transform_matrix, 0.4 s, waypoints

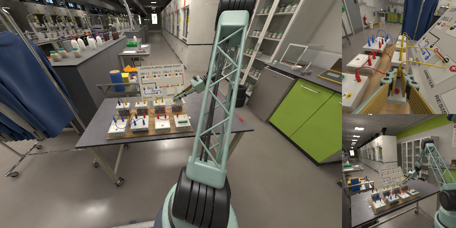R 492 -557 144, 60 60 -53, 70 -71 -1, 12. Base. Camera 31 142 646, 46 -62 -63, -80 -60 0
matrix: 0.382 0.703 0.600 0.492 0.366 -0.711 0.600 -0.557 0.848 -0.009 -0.529 0.144; gripper: 0.012
base: 0.000 0.000 0.000

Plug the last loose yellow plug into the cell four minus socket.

matrix: 0.389 0.702 0.597 0.492 0.373 -0.712 0.595 -0.557 0.843 -0.009 -0.539 0.131; gripper: 0.000
